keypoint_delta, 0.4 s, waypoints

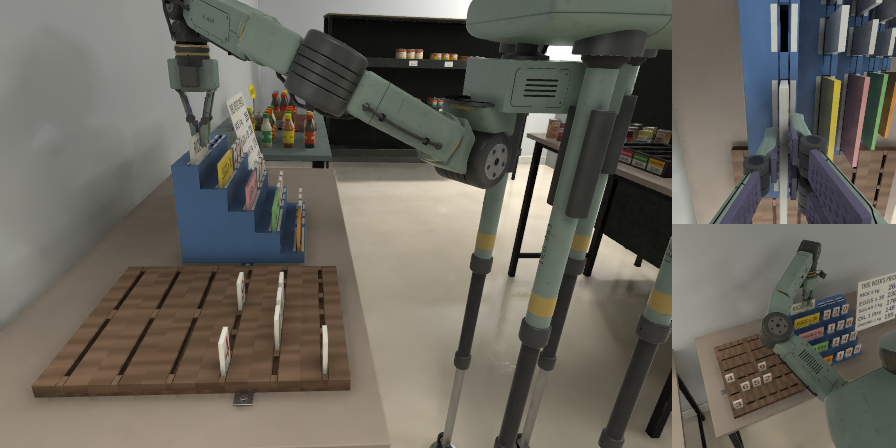R -272 175 866, 0 100 0, 100 0 6, 5. Base. Camera 400, 1 38 92, 100 -3 0

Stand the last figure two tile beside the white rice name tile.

R500500500481500499519500501 B500500500
